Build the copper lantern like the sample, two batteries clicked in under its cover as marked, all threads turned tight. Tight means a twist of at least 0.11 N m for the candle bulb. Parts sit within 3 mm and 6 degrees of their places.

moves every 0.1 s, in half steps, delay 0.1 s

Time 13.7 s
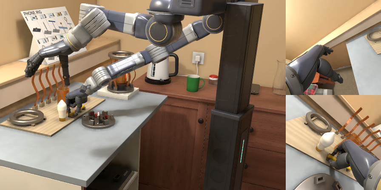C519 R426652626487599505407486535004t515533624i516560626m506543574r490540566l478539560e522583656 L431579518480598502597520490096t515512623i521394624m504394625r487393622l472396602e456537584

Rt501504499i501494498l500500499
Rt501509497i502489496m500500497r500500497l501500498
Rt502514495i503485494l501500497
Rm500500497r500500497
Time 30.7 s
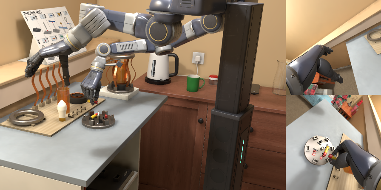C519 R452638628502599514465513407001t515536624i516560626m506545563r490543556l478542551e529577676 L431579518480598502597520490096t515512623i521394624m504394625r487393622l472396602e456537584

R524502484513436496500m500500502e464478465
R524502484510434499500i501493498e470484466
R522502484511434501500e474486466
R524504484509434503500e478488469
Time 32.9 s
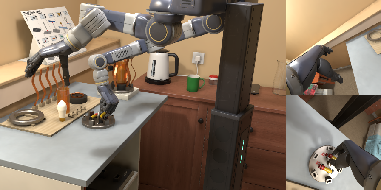C519 R464648617465593510587536465002t515536624i516559626m506545565r490543557l478541552e517572659 L431579518480598502597520490096t515512623i521394624m504394625r487393622l472396602e456537584

R503512501t500505499i501492497r500500501
Rt500506499i501490497
Rt500504499i501491497
Rt500506498i501490497r500500499
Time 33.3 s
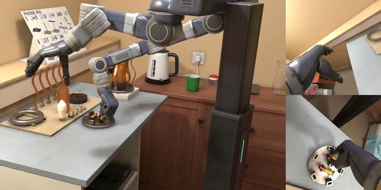C519 R464650617465593509587536466001t515537624i516560626m506545565r490543558l478541552e518574658 L431579518480598502597520490096t515512623i521394624m504394625r487393622l472396602e456537584

Rt500499500i500503500r500500499l501500500
Rt500500501r500500501
Rr500500501
Rt500499500i499503500
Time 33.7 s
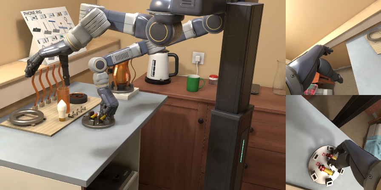C519 R464650617465593509587536466002t515537624i515563626m506545565r490543558l479541552e518574658 L431579518480598502597520490096t515512623i521394624m504394625r487393622l472396602e456537584

Rt500499500i499503500
hold
Ri499503500
Ri500503500
hold
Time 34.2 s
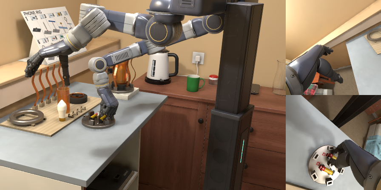C519 R464650617465593509587536466003t515538624i515566625m506545565r490542558l479541552e518574659 L431579518480598502597520490096t515512623i521394624m504394625r487393622l472396602e456537584

Ri499504500
Ri499505500
Ri499506501
hold
R503498501
R504488501
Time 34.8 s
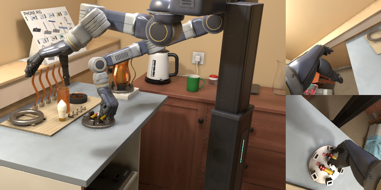C519 R464650617465593510587536466003t515538624i515568625m506545565r490542558l479541552e517573659 L431579518480598502597520490096t515512623i521394624m504394625r487393622l472396602e456537584

R506476498500504500500i499506501
R504478499497516499500i500502500
R501486497496530495500i501500500e498494501
R499492498494544489500i502500500e497496497
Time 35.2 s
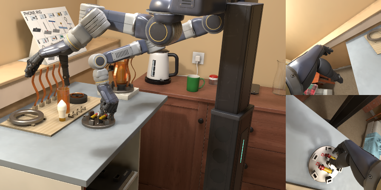C519 R464647617467594511584534458007t515537624i514573626m506545565r490542558l479541552e518573660 L431579518480598502597520490096t515512623i521394624m504394625r487393622l472396602e456537584

R499494498494554487500i502501500
R499496498492558488500i502501500
R500496500489560491500i502501500
R499494503489560491500i502500500
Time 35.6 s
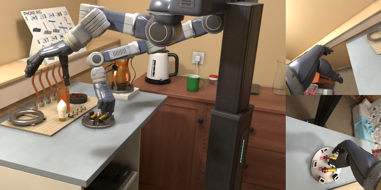C519 R464646616482597517562524425008t515537624i517574626m506545565r490542558l479541552e518573660 L430579518480598502597520490096t515512623i521394624m504394625r487393622l472396602e456537584

R498494501487558492500i502500500
R500496500487558494500i502500500e526516529
R501496502486558496500i502500500
R501494502487560498500i502500500
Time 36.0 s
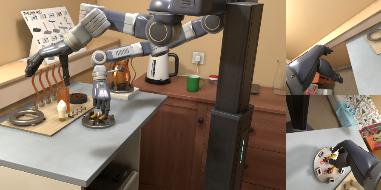C519 R464645616495599512523513404008t515537624i519574626m506545565r490542558l479541552e523578666 L431579518480598502597520490096t515512623i521394624m504394625r487393622l472396602e456537584

R501494502485558499500
R501496502485554500500e543526530
R503496501488550502500
R503496501490540501500
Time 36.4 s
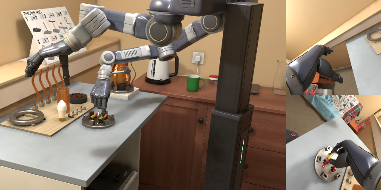C519 R463644616500600503480502402008t515537624i521574626m506545565r490542558l479541552e533584674 L431579518480598502597520490096t515512623i521394624m504394625r487393622l472396602e456537584

R503498501492526501500i500499499
R503498501496512501500
hold
hold
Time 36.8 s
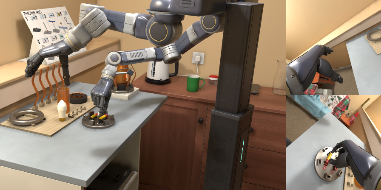C519 R463644616499600498464497407007t515537624i521573625m506545565r490542558l479541552e539587677 L431579518480598502597520490096t515512623i521394624m504394625r487393622l472396602e456537584

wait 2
R503504503502500499500
R502508506504500499500
R501514504504500499500
R503518501
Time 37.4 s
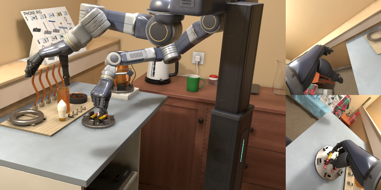C519 R463645617500600499464499407007t515537624i521573625m506545565r490542558l479541552e539587677 L431579518480598502597520490096t515512623i521394624m504394625r487393622l472396602e456537584

R503522501
R504528501
R506526500i501501501
Ri501500500
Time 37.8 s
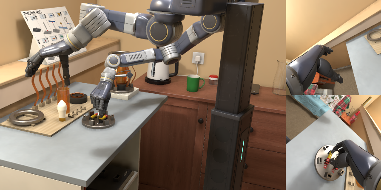C519 R462647617499600499464499407007t512537624i521572625m506545565r490542558l479541552e539588675 L431579518480598502597520490096t515512623i521394624m504394625r487393622l472396602e456537584

hold
R509518501i500502501
hold
hold
R513524502e502500499
